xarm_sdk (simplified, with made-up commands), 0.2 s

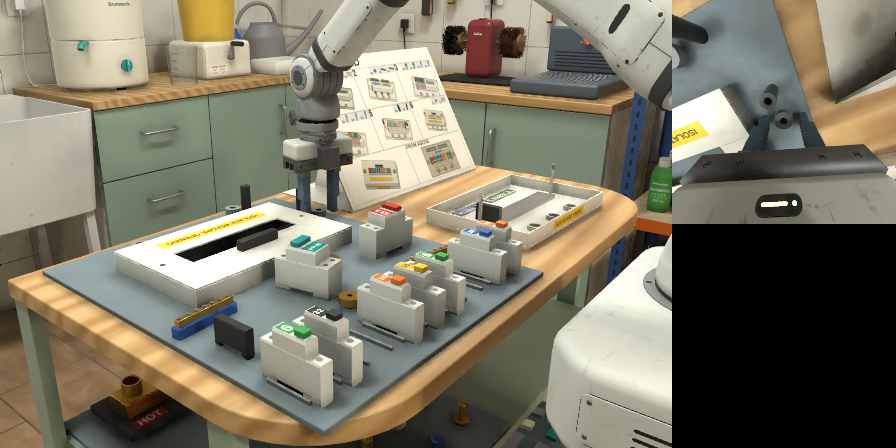R 699 -97 31, 0 0 -100, -29 -96 0, 42. Base. Camera -10 674 373, 62 -71 -34, -76 -65 -1
arm.set_servo_cartesian([699.1, -97.1, 31.2, 180.0, 0.1, -17.1])
arm.set_gripper_position(327)
base.move(0.0, 0.0, 0.0)

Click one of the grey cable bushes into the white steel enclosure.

arm.set_servo_cartesian([699.2, -97.1, 31.4, 180.0, 0.3, -17.1])
